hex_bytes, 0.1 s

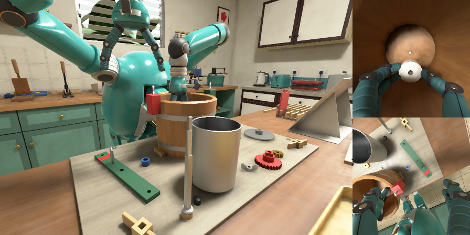R -114 -13 461, -2 100 1, -99 -2 -16, 126, tips 0 -75 146, 12 74 147, -12 74 147. L 6 167 593, -1 100 -1, -42 -1 -91, 38, tips 0 27 145, 12 -28 146, -12 -28 147. Base. Camera 296, 0 28 96, 100 0 0

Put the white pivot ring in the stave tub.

8008008008008008000008008008008008008008008008008038098A1800800800D0B800800800800800800800800800800800800
